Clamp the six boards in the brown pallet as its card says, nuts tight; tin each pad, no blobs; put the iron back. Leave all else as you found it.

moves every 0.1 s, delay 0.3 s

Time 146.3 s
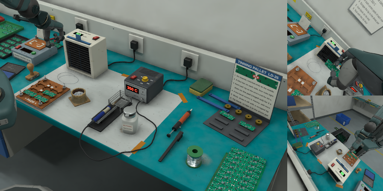C536 R407674567500600500553500585010t518529607i518564608m506544567e357568481

B447500492
B455500494
B465500493
B476500495
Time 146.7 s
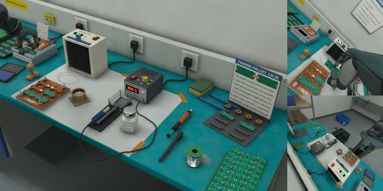C536 R386674554500600500556500583010t518529607i518564608m506544567e334568470

B486500497
hold
hold
hold
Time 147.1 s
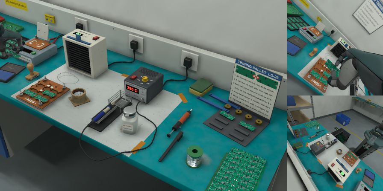C536 R376674549500600500557500582010t518529607i518564608m506544567e323568465

hold
hold
hold
hold
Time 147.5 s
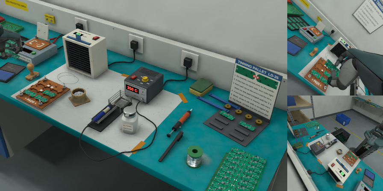C536 R376674549500600500557500582010t518529607i518564608m506544567e323568465

R502509503
R505520507
R509531512
R511537515
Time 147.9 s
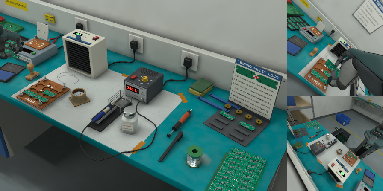C536 R377675549500600500557500582010t518529607i518564608m506544567e324567467

R511541515t499501499m500500501
R511542515t499502499i501496498
R512543516500499499500m500501499
R512543516i501495497m500501498
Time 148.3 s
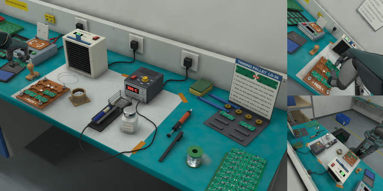C536 R381691555500600499557501582010t518529607i518564608m506544567e336569484

R511541515t500503498m500500497
R510538514t500504498i501494497m500500497
R508530511
R506520507
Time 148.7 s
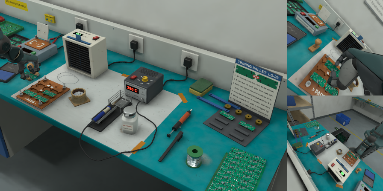C536 R386709562500600499556501583011t517529607i518564608m506544565e350578504

R503510503t500503498i500495498m500501499
Rt500502499i500497499m500501500
Rt500501499m500500502
Rm500499503
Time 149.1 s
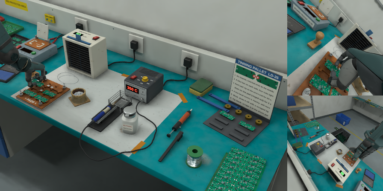C536 R388719566500600499556501583011t517529607i518564608m506545563e356585512

Rm500499503
R500503500501500499500m500499503
R499509498502500498500
R498513497502500498500
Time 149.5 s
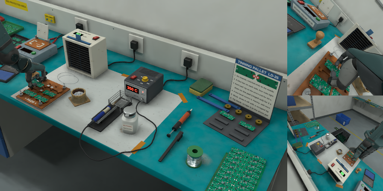C536 R388719566500600499556500583011t518529607i518564608m506544566e356585513

R499511498
R499508499501500499500
R500506500i500498499
R500506500500500500500m500500501
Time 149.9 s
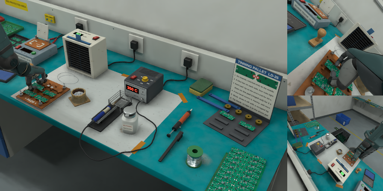C536 R388724565502600502556497583010t518529607i518564608m506544568e358588516

R500503500
Ri501497499
Rm500500501
hold
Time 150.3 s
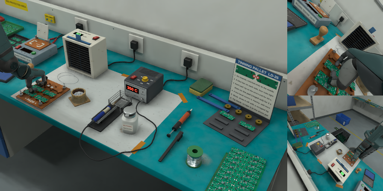C536 R388725565503600503556496583010t518529606i518564608m506544568e359589517

Ri500497499
Rm500500501
hold
Ri501498500
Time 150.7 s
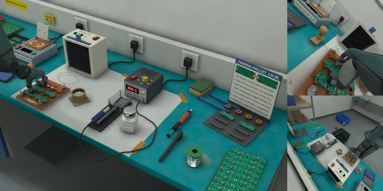C536 R388725565503600502556496583010t518529606i518564608m506544569e359589517

Ri501500500m500500499
Rt500498500i500502500
Rt500497500i500503500
Ri499503500
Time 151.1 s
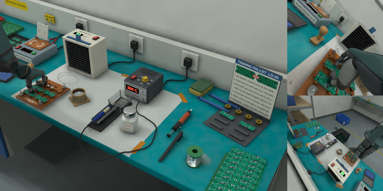C536 R388725565503600502556496583010t518529606i518564608m506544570e359589517

hold
R499497500t500497501
R499489500
R500477500t500499501m500500502
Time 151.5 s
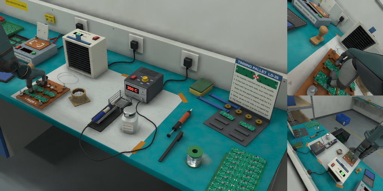C536 R388725565503600502556496583013t518527605i518567608m506544569e359589517

R500466499m500500503
R506460498500501500500m500500504
R517461494499503499500t499501500m500500503
R529470489499504498500m500500502
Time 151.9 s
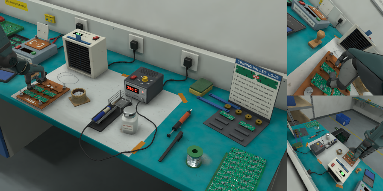C536 R388716565503600503556496583015t518526607i517567608m506543570e355583510

R540484486498505497500m500500502
R548494484498506497500
R550498482498507497500
R550498481498506497500
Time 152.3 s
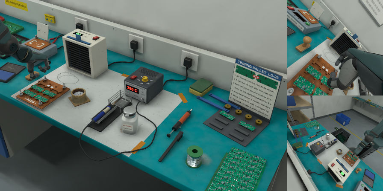C536 R399703561506600501561496579014t517526607i517567608m506543573e352577500

R550498481497505496500
R550498482497505497500
R550498482497505497500
R549498481497504497500
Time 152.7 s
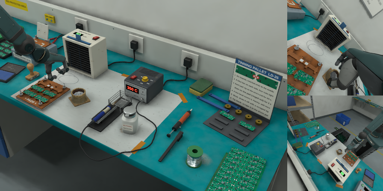C536 R421702554510599497567496574014t517526607i517567608m506543574e360579498

R549498481497504496500
R549498481498504496500
R549498482497503497500
R549498482497503497500
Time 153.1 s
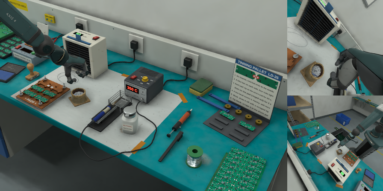C536 R442701547514599492572496569014t517526607i517567608m506543574e368583497

R549498482497502497500
R549498482497502497500
R549499482497502497500
R549499481497501498500
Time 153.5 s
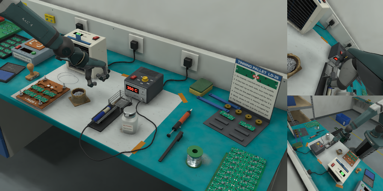C536 R464701539517598487575496566014t517526607i517567608m506543574e378589496

R548498482496501498500
R548497483497501497500
R548498482497501497500
R548499482497500497500
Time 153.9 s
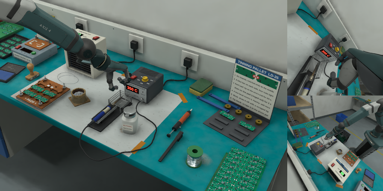C536 R485700532519596481576498565014t517526607i517567608m506543574e388599494

R546498484497500498500
R540498485497500498500
R530499489498500498500
R519499492499500498500
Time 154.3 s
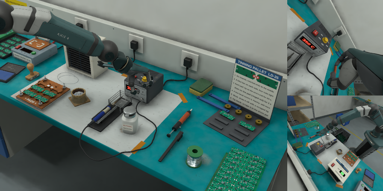C536 R506699524522595476577499564014t517526607i517567608m506543574e398612492

R509499497
hold
hold
hold
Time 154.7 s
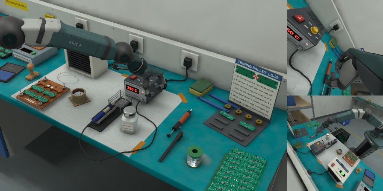C536 R515699521523594474577499564014t517526607i517567608m506543574e403620491

B504500499
B513500497
R501501500 B525500493
B537500490
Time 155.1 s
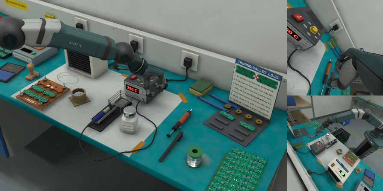C536 R516699521524594474577498564014t517526607i517567608m506543574e403620491

B547499488
B555499486
B560499486
B564499486
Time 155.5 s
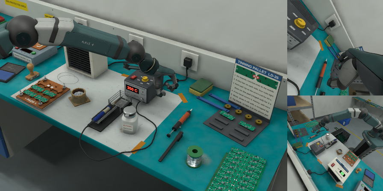C536 R531699521523594473579498562014t517526607i517567608m506543574e418620494

B563499485
B561499485
B555499486
B548500488
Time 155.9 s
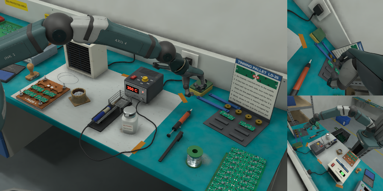C536 R559699521522594472581498558014t517526607i517567608m506543574e444620499

B538500491
B526500493
B514500495
hold
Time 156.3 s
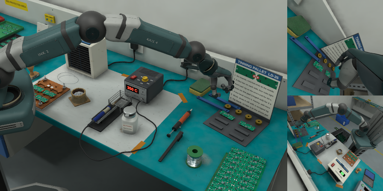C536 R581699520521594472583498555014t517526607i517567608m506543574e465620503

hold
hold
hold
hold
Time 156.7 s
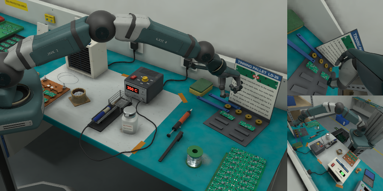C536 R584699519520594472584498555014t517526607i517567608m506543574e469620503

hold
R500501500
R500507501
R501513501
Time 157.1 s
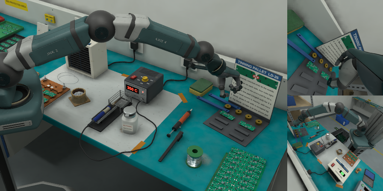C536 R584699519521594472584498554014t517526607i517567608m506543574e469620503

R501516502
R501516502
R501515502
R501516502
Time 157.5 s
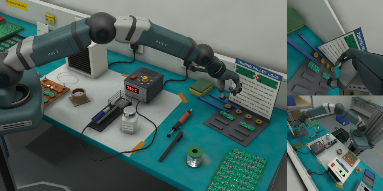C536 R585704520520594472584498555014t517526607i517567608m506543574e470623503

R501516502
R501516502
R501516502500499500500
R501516502
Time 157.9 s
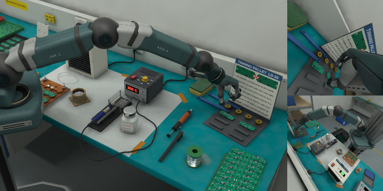C536 R585710520520594472584498555014t517526607i517567608m506543574e471627504

R501516501
R501514501500500500500
R500508501
hold
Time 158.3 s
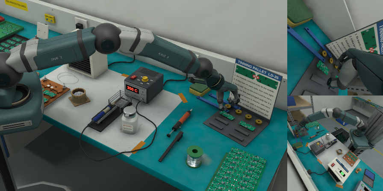C536 R586718521521594472583498555014t517526607i517567608m506543574e473632504

R500500500
hold
hold
hold
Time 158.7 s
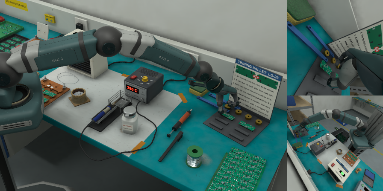C536 R586719521521594472583498555014t517526607i517567608m506543574e473634504

R499508502
R499516503500499500500
R499517503
R500513502
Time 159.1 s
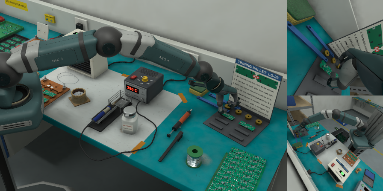C536 R586721522520594472583498555014t517526607i517567608m506543574e473635504

R500510501
R500507501
hold
hold
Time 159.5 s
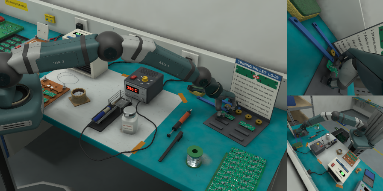C536 R585727523521594472583498556014t517526607i517567608m506543574e474639505

Rt501505500i500495500
hold
Ri501495500
Rt500499499i500499499
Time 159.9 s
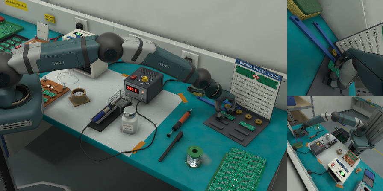C536 R585728523521594472583499556013t516527607i517567608m506543574e474640505

Rt501501499i501497498m500500498
Rm500500497
R500501499t501503499m500500497
Ri500497499m500500497
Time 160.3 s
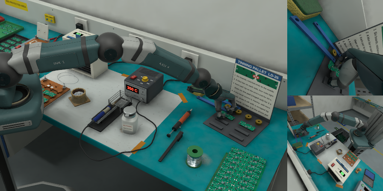C536 R585728523521594472583498556011t517528606i518564608m506543574e474640505

Rm500500497
Rm500500497
hold
Rm500500497
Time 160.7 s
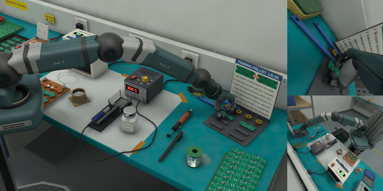C536 R585728523521594472583498556010t517529606i518564608m506543570e474640505

R500501500501501501500
R499501500503503502500
R499501499504505502500
R499501499505506502500
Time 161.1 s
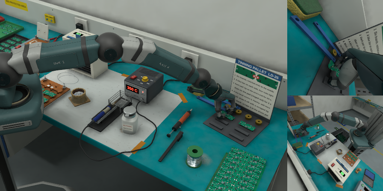C536 R585728523520594472583499555010t517529606i518564608m506543567e474640505

R499500499505506503500
R498496499504505503500
R499490499503504501500t500501500m500501500
R500482500m500501501
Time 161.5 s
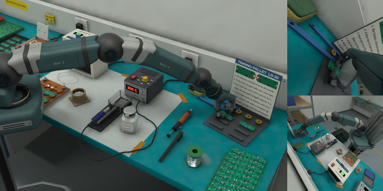C536 R584728523514596477588499548009t517530606i518564608m506543566e474640505

R500473500500500500500
R498461501t500500499m500500501
R493455503
R480459509501499501500
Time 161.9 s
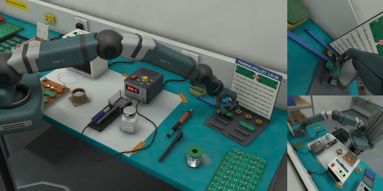C536 R584721523512597479589498545009t517530606i518563607m506544567e473634504

R468468515
R459481519501498501500
R455490521501497502500
R453493522501497502500
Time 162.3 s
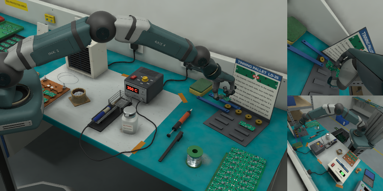C536 R576703526512597480589498546009t518529606i518563607m506544567e466616505

R453493523502497502500
R452494523502497502500
R453494523502496502500t499501500
R453494523502496502500
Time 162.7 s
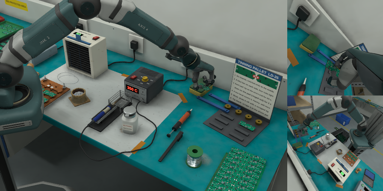C536 R556699536512598483587498550009t518529606i518563607m506544567e455599508

R453493523501496502500m500500499
R453493523501495502500t500502499i500497499
R453494524501495502500
R453494524502495502500
